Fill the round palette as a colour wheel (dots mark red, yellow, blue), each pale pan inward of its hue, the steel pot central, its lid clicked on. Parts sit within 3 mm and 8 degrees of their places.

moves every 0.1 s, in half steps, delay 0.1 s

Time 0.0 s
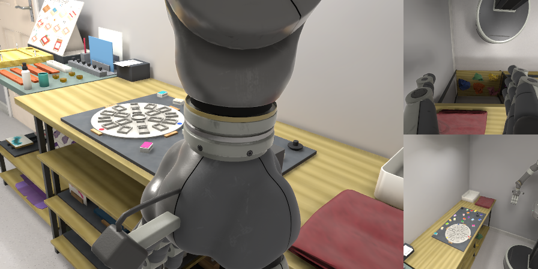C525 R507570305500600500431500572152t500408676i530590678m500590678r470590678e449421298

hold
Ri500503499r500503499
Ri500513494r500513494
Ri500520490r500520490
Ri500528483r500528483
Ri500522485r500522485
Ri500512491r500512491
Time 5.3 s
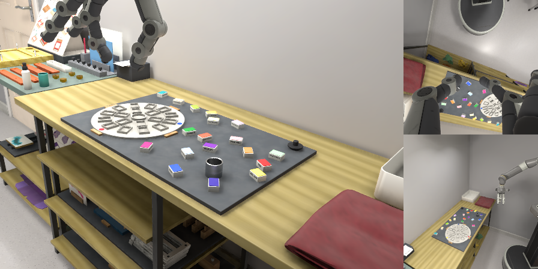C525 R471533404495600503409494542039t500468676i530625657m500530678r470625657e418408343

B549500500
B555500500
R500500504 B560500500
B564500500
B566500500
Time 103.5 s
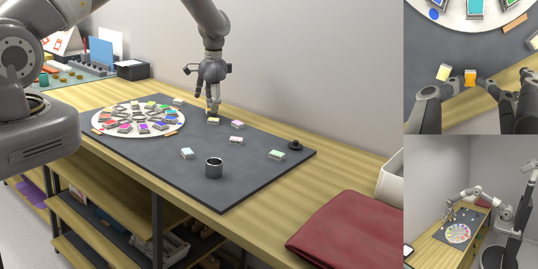C525 R515608553503600507481494598021t500476675i530607670m500520677r470607670e469490475

R457462502500518500500i500492504r500493504
R441470505498524501500
R424480506498528501500i500494503r500498501
R413486506500528500500i500495502r500498501
R406490505500528500500
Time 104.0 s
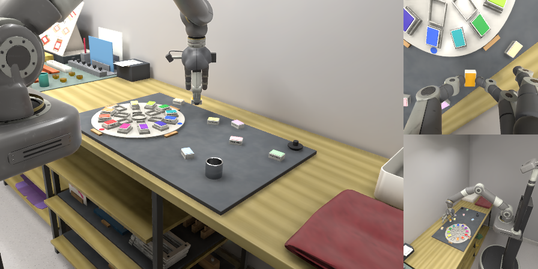C525 R497600554504600506504494600021t500476675i530597675m500520677r470601674e457479475

R402494506498528501500
R402500506498528501500
R402500506500528500500
R404500506500528500500
R404500506498528501500
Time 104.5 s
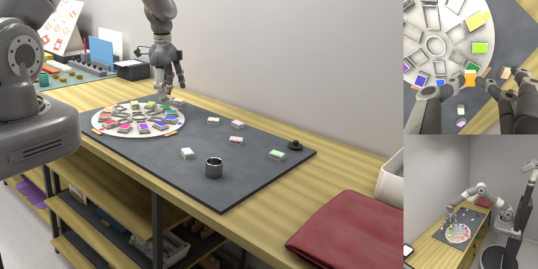C525 R470600556506600505531494595021t500476675i530595676m500520677r470600675e440473477

R402502506498528501500
R402502506500528500500
R408506504500528500500
R413512506500528500500
R427518504500528500500
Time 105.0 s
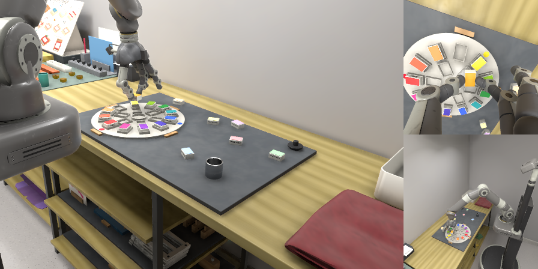C525 R444601557507600503556494582021t500476675i530595676m500520677r470600675e424471480

R442522502501526502500
R461520502501518502500
R477516502500510500500
R490510502500506500500
hold
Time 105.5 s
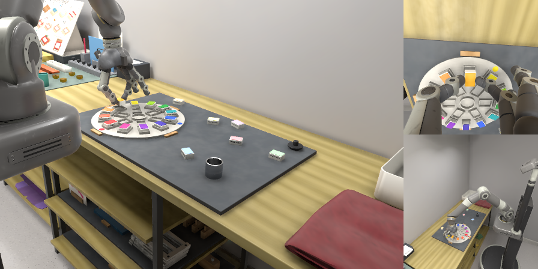C525 R434606558507600502569494572021t500476675i530595676m500520677r470600675e418474482

hold
hold
R501508497
R501514497
R502516499
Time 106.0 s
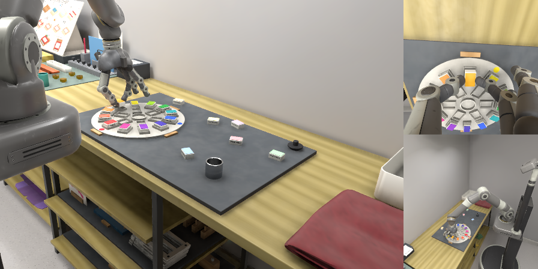C525 R434608558507600502569494572021t500476675i530595676m500520677r470600675e418474483

R502514499
R500510500
R500508500
hold
hold
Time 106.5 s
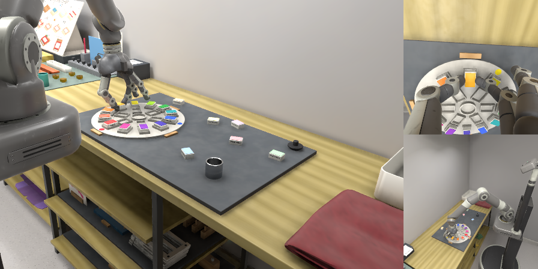C525 R434610558507600502569494572021t500476675i530595676m500520677r470600675e418476484

hold
R501502497t500504499m500493498
Rt500499500m500499500
Rt500498500m500501500
R502500499t500497500m500503500
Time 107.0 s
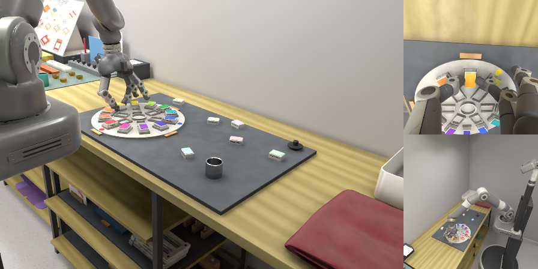C525 R434610558507600502569494572024t500474675i530595676m500521678r470600675e418476484

R500496500t500496500m500504500
R500490500t500494500i500508496m500507500r500507496
R505476502500498500500i500516491m500507500r500515491
R514466507499496498500i500517491r500519487
R531464517499492498500i500516490r500516488
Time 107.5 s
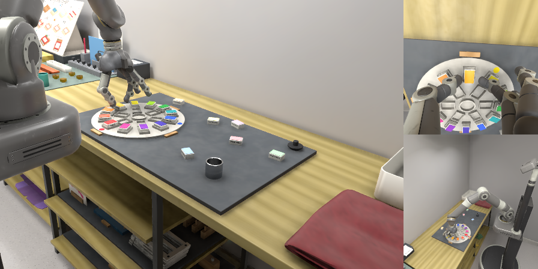C525 R436606559507600502568494573037t500468675i530608669m500529678r470614666e418474482

R548468525497490497500i500513490r500510492
R567476533497490497500i500511491
R578486538497490497500r500508493
R581492540497488497500t500500501r500505496
R582496542498488495500
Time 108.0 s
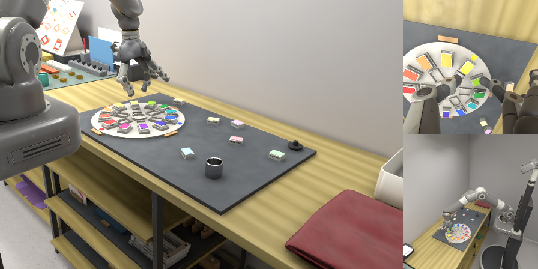C525 R454600568510600499559495580039t500468675i530623658m500530678r470624658e427480486

R585500543498488495500i500501499
R584504541498488496500
R581510540498490496500
R574514539499490494500
R562520531499488494500
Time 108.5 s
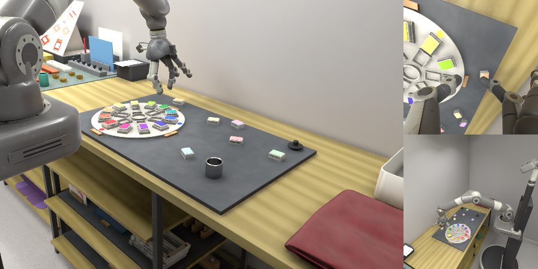C525 R477602580514599498550495586039t500468676i530624657m500530678r470625657e437497494

R550522524500490496500
R534522518500492496500
R520518511
R509510505500498500500
hold
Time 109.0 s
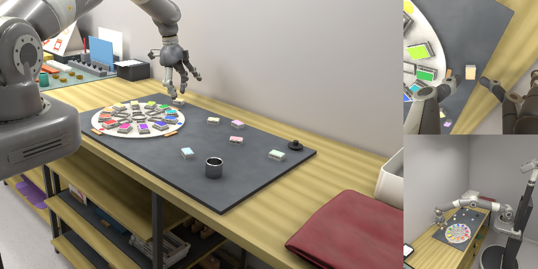C525 R485607584516599498544495590039t500468676i530624657m500530678r470625657e442508497

hold
hold
hold
hold
R500516500t500506500m500493501
R498530501m500491501
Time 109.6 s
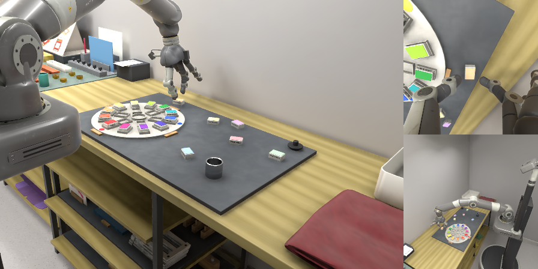C525 R485607584516599498544494590039t500468676i530624657m500530678r470625657e442509497

R498530501t500506499m500496500
R500518500t500506500m500495500
R500508500t500504499i500499501m500495498r500499501
R500506500t500503500i500501500m500497500r500499500
Rt500502499i500500501m500496499r500499501
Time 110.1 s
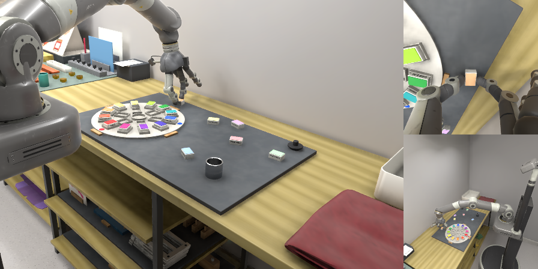C525 R485613584516599498544494590023t500475676i530624657m500522678r470624657e442511498

Rt500506498i500494505m500491497r500495504
Rt500509497i500493506m500486495r500492506
Ri500490508m500486495
R500498500t500509497i500494505r500492506
R500486500i500495503r500492505
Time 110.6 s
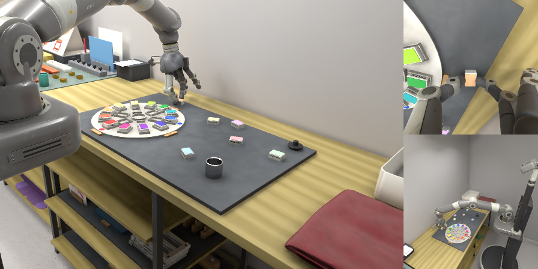C525 R485613584516599498544494590021t500476675i530613667m500521678r470616663e442511498

R499472498i500497502r500492505
R491462491501498497500i500498502r500492505
R482458484499496498500i500494503r500492505
R467460471500494500500i500497502r500493504
R458468460500492500500i500500499r500492504
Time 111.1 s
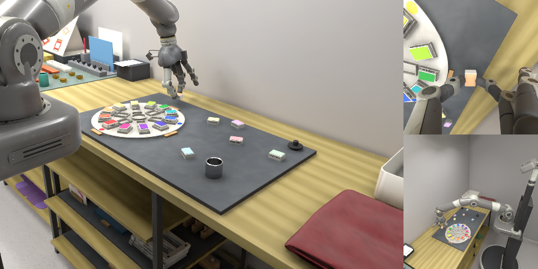C525 R482605582517598499542494590021t500476675i530605672m500521678r470604671e439499494

R443476446498492501500i500505497r500493504
R431486439498492501500
R428492436500492500500r500496502
R426496432498492501500
R425500430498492501500
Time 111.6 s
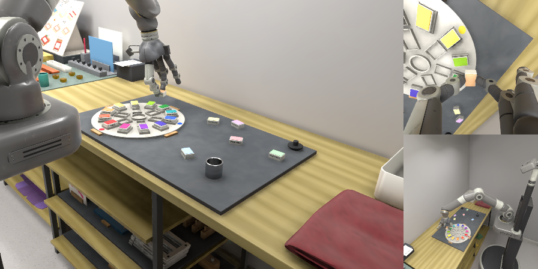C525 R465600565517598501535493594021t500476675i530607671m500521678r470596676e429477484

R427504434498492501500
R429506435498492501500
R434512440498492501500
R444518448498492501500
R455522459498492501500
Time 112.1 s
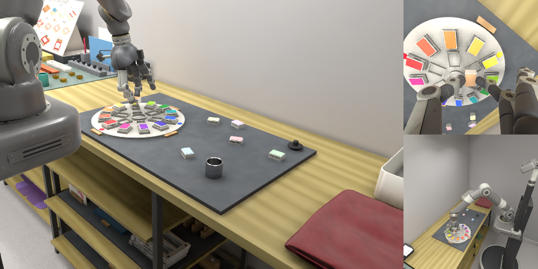C525 R445602548517599502527493596021t500476675i530608671m500521678r470595676e420466475

R471520474
R483516486498498501500
R492510492498498501500
hold
hold
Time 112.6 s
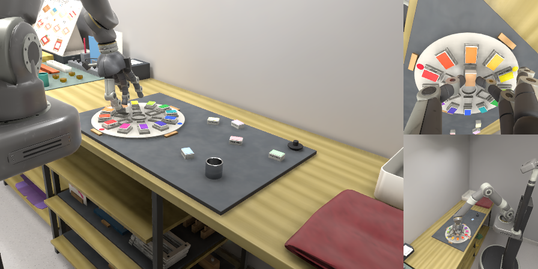C525 R439606542517599502523494597021t500476675i530608671m500521678r470595676e418466474

hold
R500510500
R500518500
R500518500
R500514500
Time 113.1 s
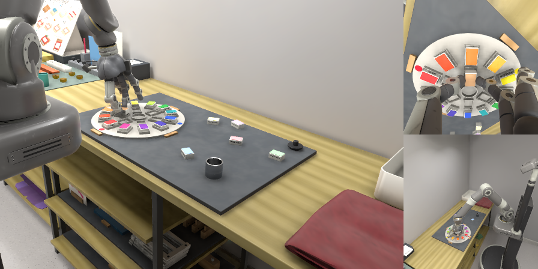C525 R439609542517599501523495597021t500476675i530608671m500521678r470595676e418467476

R500510500
R500508500
hold
hold
Rt500507498m500490497
R502498499t500502499m500496499
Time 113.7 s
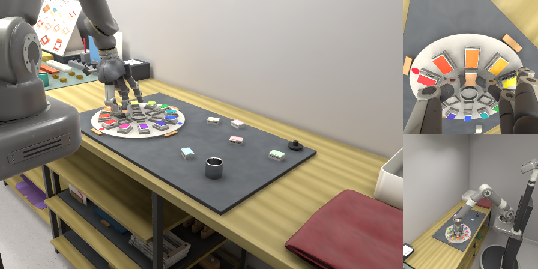C525 R439611542517599502523494597021t500477675i530608671m500521678r470595676e418468477

Rt500499500m500501500
R500498500t500498500m500502500
R500496500t500497500m500503500
R503490501t500496500m500504500
R509476500t500493500i500508494m500507500r500514493
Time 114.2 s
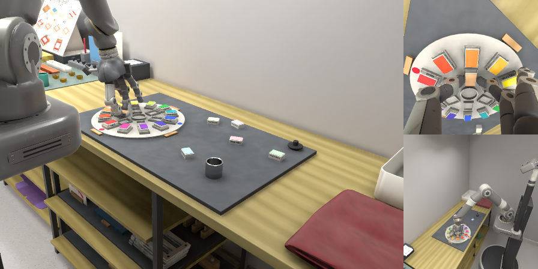C525 R439610542517599502523494597027t500474675i530608671m500524678r470595676e418467476

R517466499i500507495r500517491
R540464496i500513490r500517490
R564468496r500516489
R585476495i500506495r500514490
R600484493500500500500i500505495r500510492
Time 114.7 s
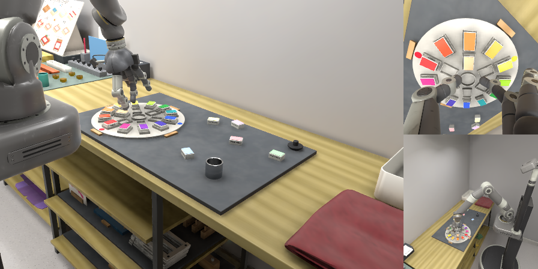C525 R450602542517599502523494597039t500468676i530620662m500530678r470617663e425464472

R604492493i500505496
R607496494r500502498
R609498493r500504496
R609500493
R608502491
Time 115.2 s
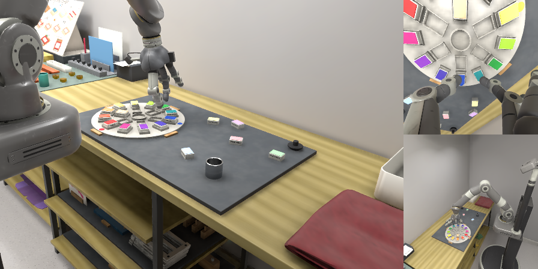C525 R480600540516599502523495597039t500468676i530625657m500530678r470622660e440467471

R607504494
R602508494
R597512492
R583518494
R566524495
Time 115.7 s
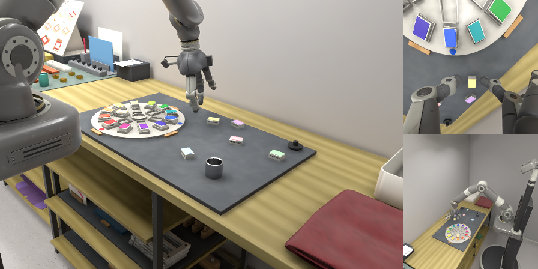C525 R509602538516599501523495597039t500468676i530625657m500530678r470622660e455475472

R543524498
R524518500
R511508500
hold
hold
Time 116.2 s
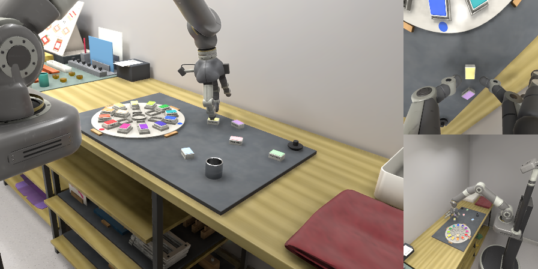C525 R517607538517599502523494597039t500468676i530625657m500530678r470622660e459479473

hold
R498516501500496500500t500503500m500496500r500503497
R496528502500494500500t500510500m500495500
R496528502m500495500
R498520501t500504500m500495500
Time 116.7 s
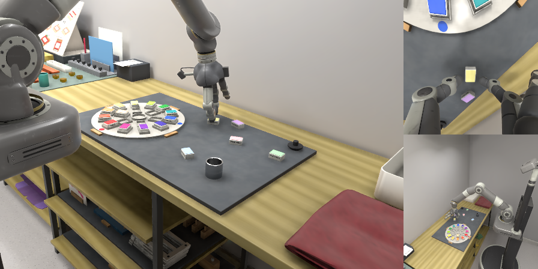C525 R517611538517599502520495598031t500472676i530625657m500527678r470621660e460481474

R500512500t500503500m500495500
Rt500501500m500499500
R500500500t500504499i500497502m500494498r500502498
Rt500508498i500493506m500489496r500498501
Rt500509497i500493506m500486495r500494505
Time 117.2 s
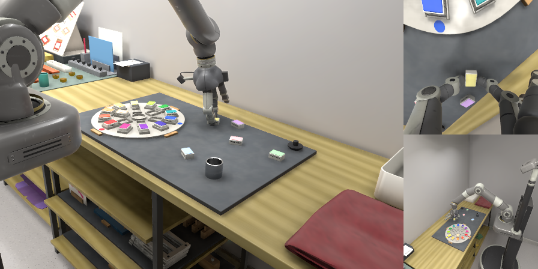C525 R517613538517599502520494598023t500476676i530623659m500522678r470620661e460482475

Rt500509497i500492506r500493505
R499498498t500509497i500492506r500495504
R500486500i500492506m500487496r500495503
R498472501i500492505r500494504
R490462502500506500500i500492505
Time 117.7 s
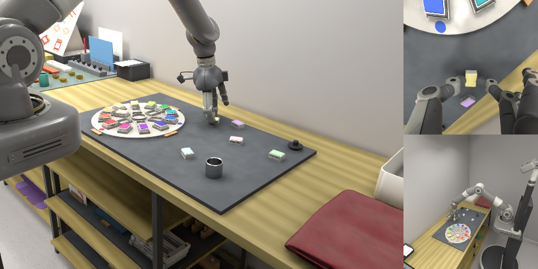C525 R517611538517599502520494598021t500478675i530611668m500522677r470610669e460480474

R478458505500512500500i500492505r500494503
R461462511500522500500i500492505
R445470514500530500500i500493504r500496502
R429480517500534500500i500496502r500494503
R419486519500536500500
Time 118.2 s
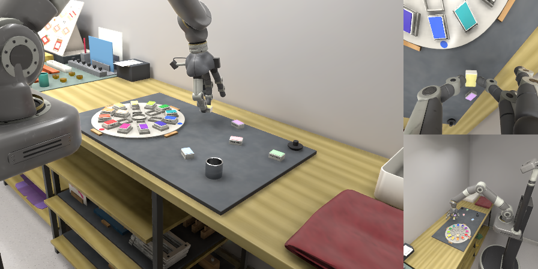C525 R506601540517599500539494592021t500478675i530600675m500522678r470602673e449474475

R411492522498536501500i500498500r500495502
R409496521498536501500
R409500523500536500500i500497501r500497501
R409500523500536500500
R411500522498536501500
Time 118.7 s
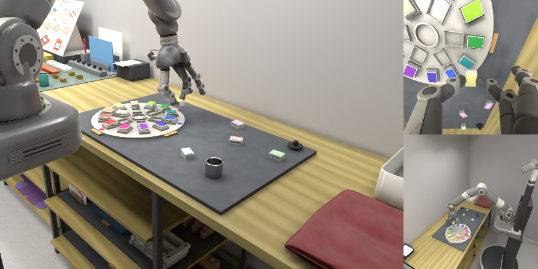C525 R481600546516599494569494572021t500478675i530596675m500522678r470596676e433473480

R411502522498536501500
R412508519500536500500
R419514519500534500500
R433518517500532500500
R447522513500530500500
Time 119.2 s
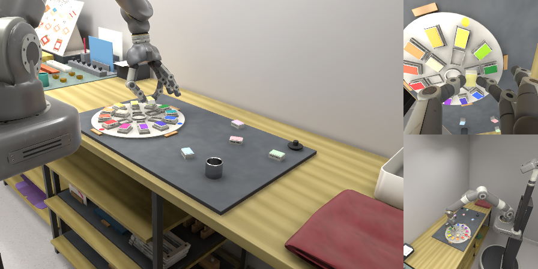C525 R457602552513599488589494544021t500478675i530595676m500522678r470595676e420477485

R464522507501524502500
R478516505501516502500
R493508503
R498502501
R500500500500500500500
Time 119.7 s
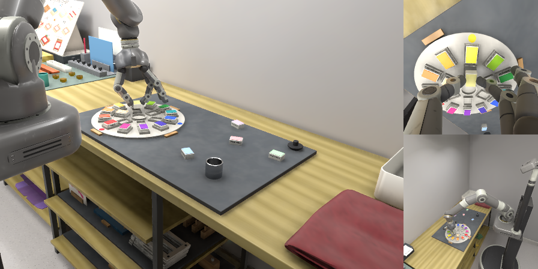C525 R450606553510599487595494529021t500478675i530595676m500522678r470595676e418480487

hold
hold
R499508498
R497516499
R497518499500502500500
R498516501
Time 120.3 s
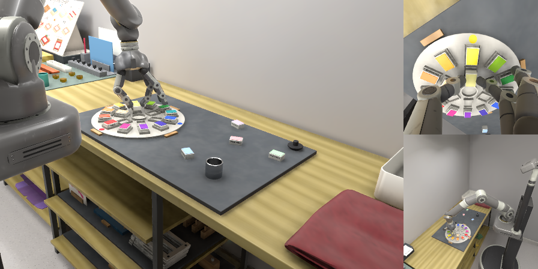C525 R449609553510599486596494528021t500478675i530595676m500522678r470595676e418481488

R500512500
R502508499
R501506497
hold
hold
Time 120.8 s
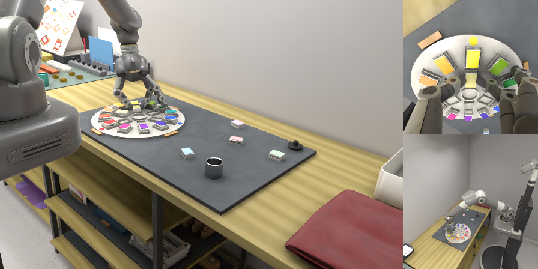C525 R449611554510599487596494528021t500478675i530595676m500522677r470595676e418482489

R501502497t500507498m500490497
R500502500t500502499m500497499
Rt500499500m500501500
R500500500t500498500m500502500
R501494502t500497500m500503500
R503488501t500496500m500504500
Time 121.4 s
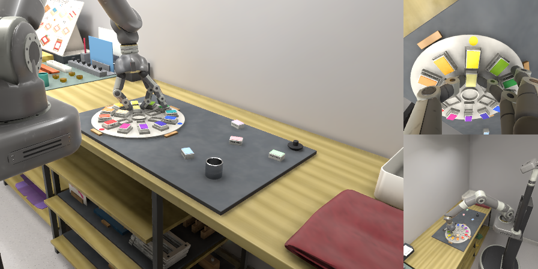C525 R449611554510599486596494528026t500476675i530595676m500525678r470595676e418482489

R508476499502498499500t500493500i500514492m500506500r500514493
R517464495503496501500t500493500i500517491m500504500r500520489
R540462487505494502500i500517490m500503500r500522486
R564468482508492503500i500515490r500515489
R584476478508490503500i500513490r500511492
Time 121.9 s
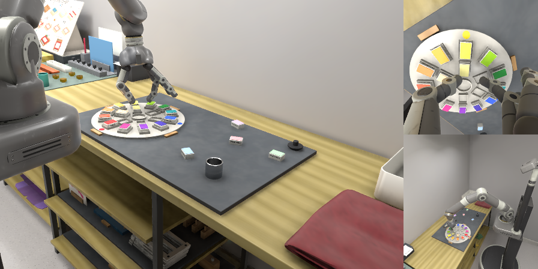C525 R458602552510599491594494533039t500468675i530614665m500530678r470618663e422476483

R596484475508490503500i500510492
R602490474509490505500r500503497
R606496473509488505500r500501499
R608498472508488503500r500503497
R606500473511490504500i500501499
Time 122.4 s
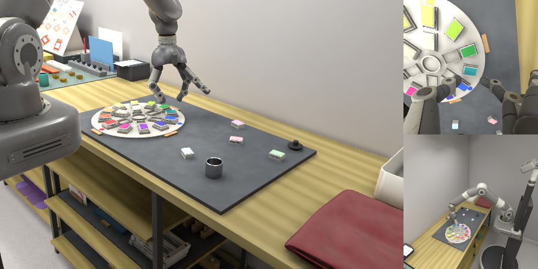C525 R486600545506600500590494543039t500468675i530624658m500530678r470622660e440473477

R606500473511490504500
R608500472509490505500
R606500473509490505500
R606504473509490505500
R602508474509490505500
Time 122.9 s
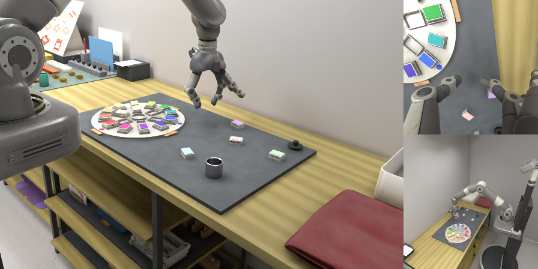C525 R516600537501600509586495551039t500468675i530625657m500530678r470622659e461477470

R596514475509490505500
R581520479509490505500
R565524484508490503500
R543522489507494501500
R524518494505496502500
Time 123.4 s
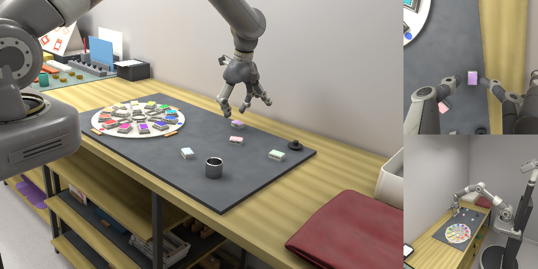C525 R537606532496599515581494558039t500468675i530625657m500530678r470622659e477487465

R509510496
hold
R500500500
hold
R500502500t500503500m500496500r500502498
R498514501500502500500t500506500m500494500
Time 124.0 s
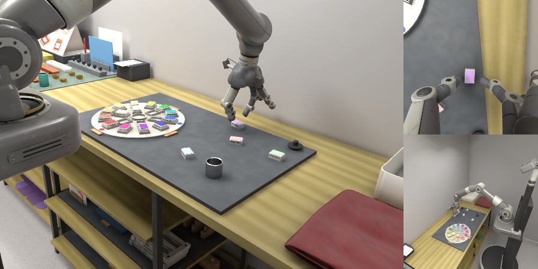C525 R538607532495599516580494559038t500468675i530625657m500530678r470622659e478488464

R499526503t500502500i500498501m500495499
R499526503500502500500t500502500i500500501m500498500r500503497
R500520500t500504500m500496500
R499510498
R500504500i500501500m500496500
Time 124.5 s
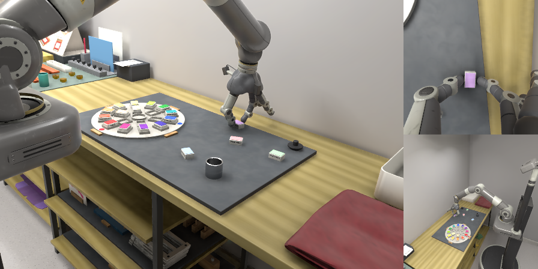C525 R538613532495599516581494558026t500474675i530624657m500523678r470621660e479491465

Rt500501500m500501500
Rt500502499i500498502m500495498r500503497
Rt500506498i500495505m500489496r500499501
Rt500508497i500492507m500486495r500495504
R500498500i500490508m500488496r500492506
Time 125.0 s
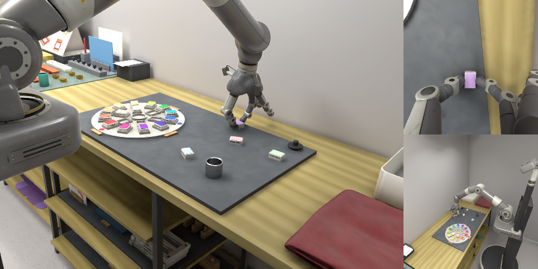C525 R538613532495599516581494558021t500475675i530620661m500520677r470619662e479491465

R500486500t500508498r500492506
R497472499i500493505r500492506
R488462497500502500500i500494504r500492505
R474458496500504500500t500508498i500494504r500495503
R455462496500508500500i500494504r500498501
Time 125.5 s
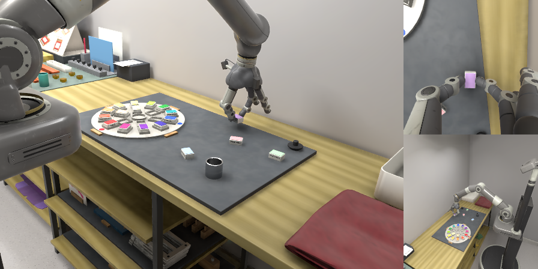C525 R535605532496598517582494557021t500476675i530609669m500520677r470606671e476485464

R436470494500510500500i500495503r500496502
R415480490498510501500
R401486489498512501500
R395492490500512500500i500498501r500495502
R392496489500510500500
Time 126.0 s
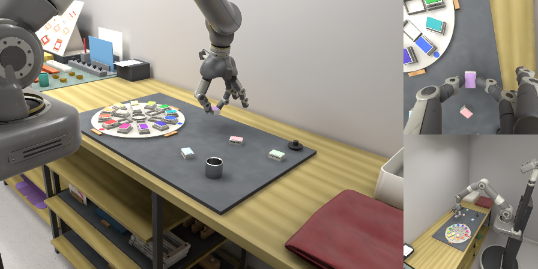C525 R511600529498598517588493547021t500476675i530604673m500520677r470602673e461469461

R391498487498510501500i500497501r500496502
R391500487498512501500r500495502
R392502489498512501500i500497501
R392502489499510503500t500508497i500496502
R395506490499510503500i500495502
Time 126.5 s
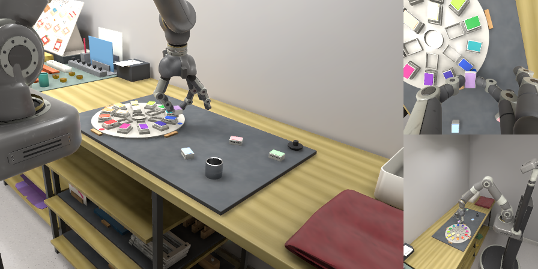C525 R481600526500598517593494537021t500476675i530599674m500520677r470595676e444459459

R403512489500512500500
R417518491500512500500
R435522492498510501500
R456522495499506503500
R475518498501504502500
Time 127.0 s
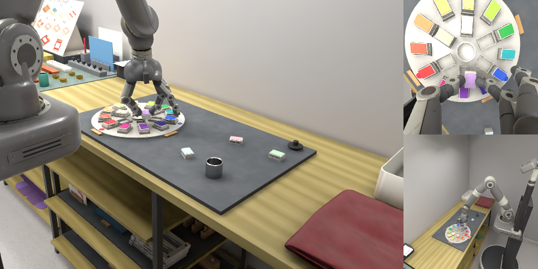C525 R460605524501599517596494528021t500476675i530595676m500520677r470594676e433457460

R490508498500502500500
hold
R500500500
hold
hold
